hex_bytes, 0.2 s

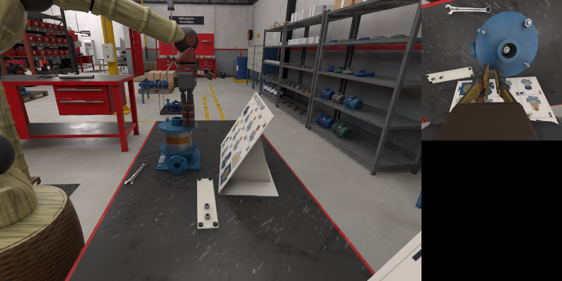R -78 247 838, 1 100 1, 8 -1 100, 12. Camera 435, 0 36 93, 100 -1 0

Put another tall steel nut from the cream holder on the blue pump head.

8008008007F97F1D88EF5
